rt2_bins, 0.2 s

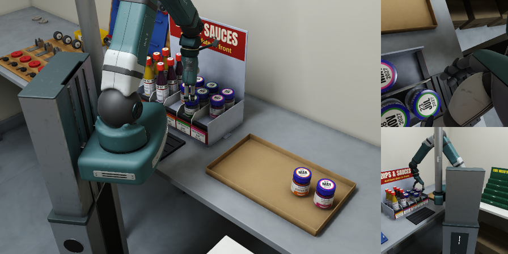R 185 417 196, -4 39 -92, -6 -92 -39, 68, tips 15 5 124, 24 88 126, 6 89 126. Base. Camera 390 -868 963, -14 80 -58, 99 15 -3

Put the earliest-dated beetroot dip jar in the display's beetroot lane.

0 158 107 132 133 133 130 73 128 128 128 128 128 128 128 128 128 128 128 128
